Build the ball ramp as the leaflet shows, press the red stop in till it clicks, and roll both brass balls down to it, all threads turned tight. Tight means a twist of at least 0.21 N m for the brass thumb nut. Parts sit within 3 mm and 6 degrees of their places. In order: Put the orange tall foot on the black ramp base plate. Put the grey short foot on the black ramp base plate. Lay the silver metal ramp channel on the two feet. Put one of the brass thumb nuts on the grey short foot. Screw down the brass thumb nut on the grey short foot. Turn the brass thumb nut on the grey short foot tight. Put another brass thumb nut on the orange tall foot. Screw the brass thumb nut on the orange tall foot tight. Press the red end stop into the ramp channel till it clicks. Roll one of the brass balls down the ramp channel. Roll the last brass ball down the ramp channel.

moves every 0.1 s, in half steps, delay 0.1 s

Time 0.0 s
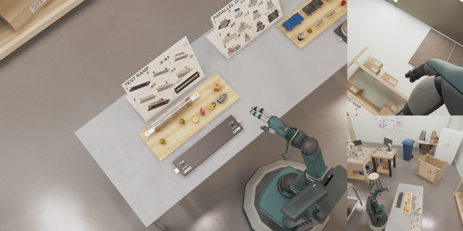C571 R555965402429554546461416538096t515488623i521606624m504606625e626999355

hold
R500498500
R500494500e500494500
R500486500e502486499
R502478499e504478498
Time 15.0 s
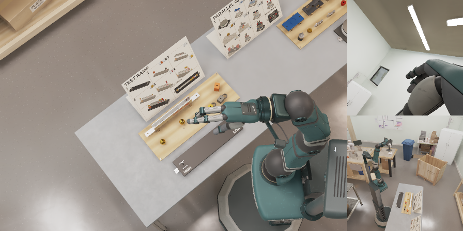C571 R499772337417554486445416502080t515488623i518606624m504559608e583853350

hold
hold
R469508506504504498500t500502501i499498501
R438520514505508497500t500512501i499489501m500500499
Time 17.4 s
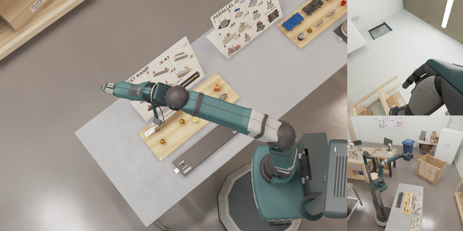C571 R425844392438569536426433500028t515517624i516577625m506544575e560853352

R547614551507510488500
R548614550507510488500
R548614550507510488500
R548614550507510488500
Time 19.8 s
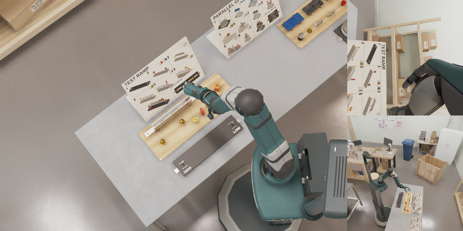C571 R487988454500574567405478524028t515517624i516577625m506544575e537871389

R548614550501508488500
R550612549500508487500
R550612549500508487500
R548612550498508487500
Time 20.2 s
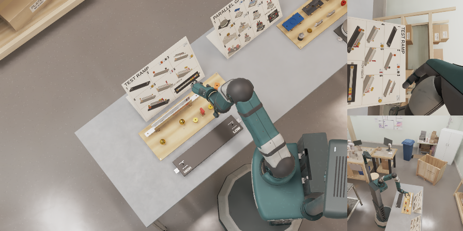C571 R497999464511573567405487530028t515517624i516577625m506544575e531889406

R548614548498506487500
R544616545499506489500
R539618539500506491500
R533622531498504492500
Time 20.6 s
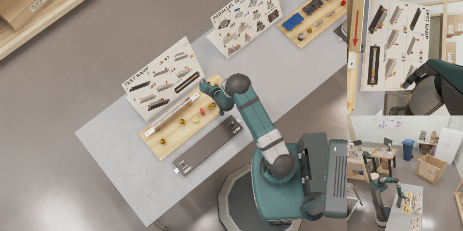C571 R507999475520572566406495534028t515517624i516577625m506544575e532910419

R521618521499502494500
R513612514
R505590506
R501568502500500500500
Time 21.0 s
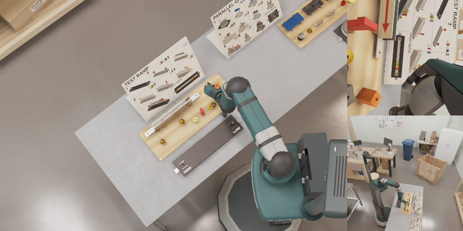C571 R513999480525572565407500537028t515517624i516577625m506544575e533934425

R497536499
hold
R496500500
hold
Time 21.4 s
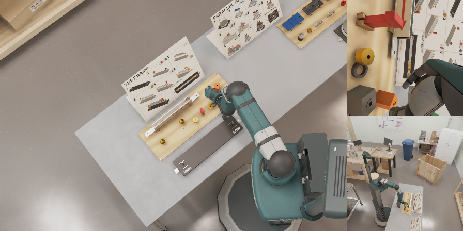C571 R513999480526572565407500537028t515517624i516577625m506544575e534943425

R499502503t500505500i500495500
R502514513500502500500
R507528523500504500500t500505500i500495500
R508532530500504500500t500505500i500495500
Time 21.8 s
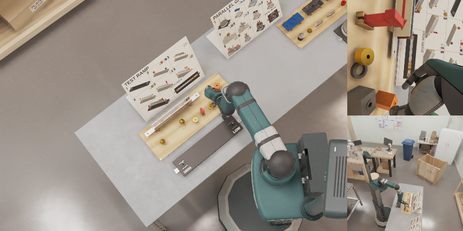C571 R513999481526572565407500537024t515520624i516573625m506544575e534945425

R508530527500504500500t500504500i500495500
R508524521t500504500i500495500
R504516513500502500500t500504500i500495500
R503508505t500505500i500495500
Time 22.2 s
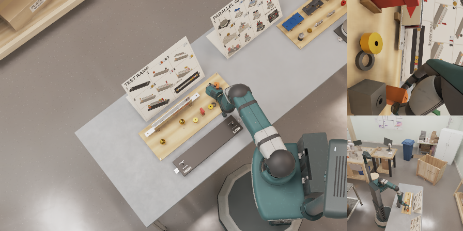C571 R515999487527572564408500539016t515525625i516568626m506544575e536952425

R501502502t500501500i500499500
Rt500506498i500493498m500500499
Rt501512497i501488496m500500497
Rt501516496i502484495
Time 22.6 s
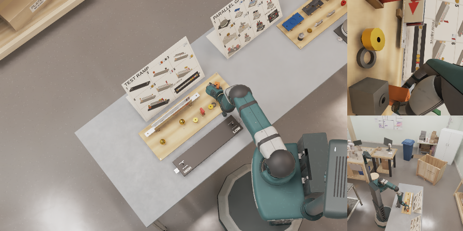C571 R515999488528572564408500540014t515526625i515566626m506544575e537953425

Rm500500497
Rt501516496m500500497
Rm500500497
R500496500i502485495m500500497
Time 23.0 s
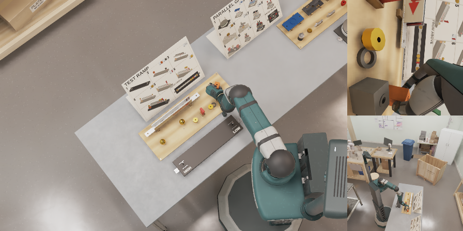C571 R515999488528572564408500540012t515528624i515565625m506544570e537953425

R500472500
R499444498m500500497
R496416491
R490406474500496500500m500500497
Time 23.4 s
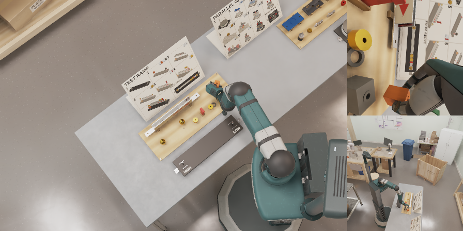C571 R515999487528572564408500540012t515528624i515565625m506544567e536947426

R475430439500490500500
R460464404500484500500m500500497
R452488386500480500500
R449496380500478500500
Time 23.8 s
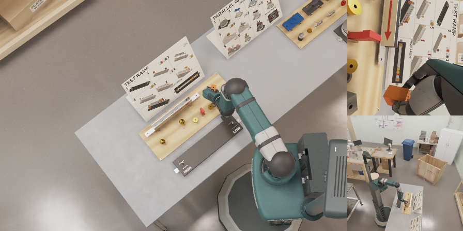C571 R509999472522572566405500532012t515528624i515565625m506544564e531932424

R448500378500476500500
R448500378500474500500
R447502377500472500500
R447502377500472500500
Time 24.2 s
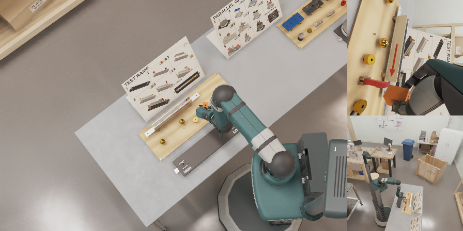C571 R498999447510572569401500515012t515528624i515565625m506544563e519930416

R450500378500470500500
R448500378500468500500
R448500378500468500500
R448500378498466501500
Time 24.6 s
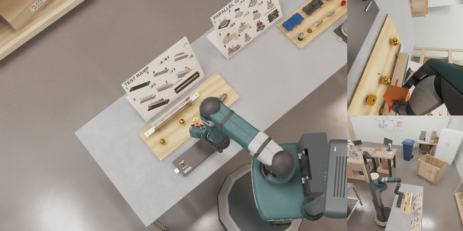C571 R487999423495571570400500493012t515528624i515565625m506544563e506931404

R447500377498466501500
R448500378500464500500
R450500382500466500500
R454500389500468500500
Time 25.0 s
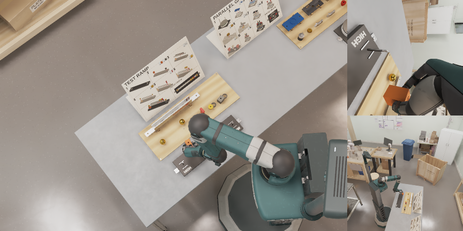C571 R476999398478571567405500469012t515528624i515565625m506544563e494932387

R462506407498474501500
R472510432498480501500
R484508461
R492504484500496500500
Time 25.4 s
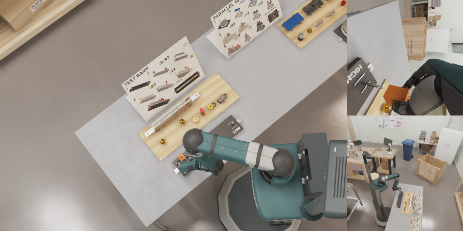C571 R469999381467572562412500453012t515528624i515565625m506544563e488934371

hold
hold
R499498498500500500500
hold
R504504498t500514496i502486496m500501500
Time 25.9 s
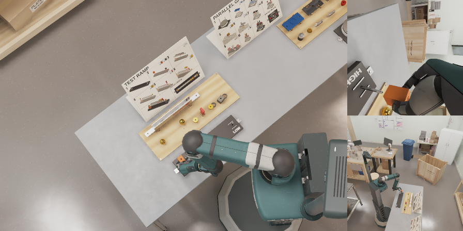C571 R469999380467572561412500452012t515528624i515565625m506544563e488934370

R508512494500498500500t500513496i502487496
R507516492t500512497i502488497
R505518496
R502524499t501511497i502489497
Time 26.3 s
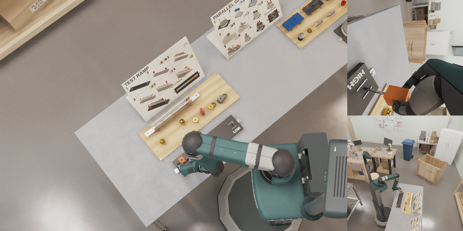C571 R470999379466572561412500452012t515528624i515565625m506545563e488936369

R500534500497502499500
R500542500
R499544498
R498534501491506495500
